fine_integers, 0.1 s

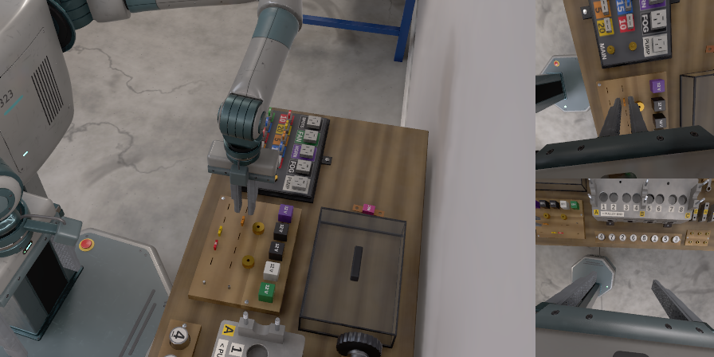R 382 -366 316, 0 0 -100, 0 -100 0, 128. L 508 67 45, -1 0 -100, 99 11 -1, 17. Camera 798 -664 1085, -20 60 -77, 95 32 0
38200,-36644,31575,-31404,9,30,12800,50832,6663,4523,-20875,-23362,17,1668

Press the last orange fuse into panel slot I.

38190,-36591,31583,-31415,11,13,12800,50636,5576,1893,-20920,-23400,70,1668
